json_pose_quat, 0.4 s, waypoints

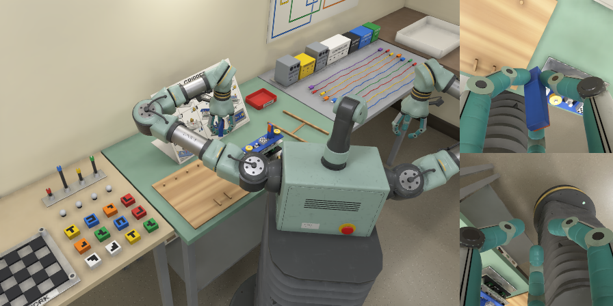R 353 -319 249, 0 0 -100, -97 23 0, 31, tips 0 -24 146, 20 12 147, -20 12 147. L 352 338 202, 0 2 -100, 98 19 1, 15, tips 0 13 146, 14 -8 146, -14 -8 146. Base. Camera -785 249 1130, 74 3 -67, 7 -100 3
{"right": {"position": [0.353, -0.319, 0.249], "rotation": [0.001, 0.619, -0.785, 0.001], "gripper": 0.031, "thumb": [0.000, -0.024, 0.146], "index": [0.020, 0.012, 0.147], "middle": [-0.020, 0.012, 0.147]}, "left": {"position": [0.352, 0.338, 0.202], "rotation": [0.004, -0.638, -0.770, -0.008], "gripper": 0.015, "thumb": [0.000, 0.013, 0.146], "index": [0.014, -0.008, 0.146], "middle": [-0.014, -0.008, 0.146]}, "base": [0.000, 0.000, 0.000]}

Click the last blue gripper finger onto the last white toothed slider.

{"right": {"position": [0.353, -0.320, 0.249], "rotation": [0.000, 0.619, -0.785, 0.000], "index": [0.020, 0.011, 0.147]}, "left": {"position": [0.381, 0.211, 0.175], "rotation": [0.002, -0.425, -0.905, 0.000], "gripper": 0.000, "thumb": [0.000, 0.002, 0.140], "index": [-0.002, -0.002, 0.138], "middle": [0.001, -0.001, 0.138]}}
